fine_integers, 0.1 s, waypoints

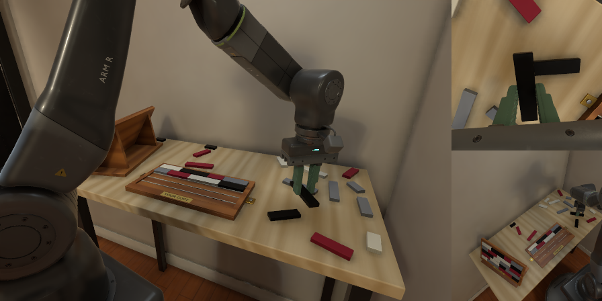R 468 -288 66, 4 0 -100, -64 76 -2, 23. Base. Camera -20 -364 342, 80 47 -37, 51 -86 0
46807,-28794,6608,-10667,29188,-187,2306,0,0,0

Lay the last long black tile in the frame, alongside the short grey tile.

45231,-18269,6757,-14212,27200,-434,1395,18,-5,-4
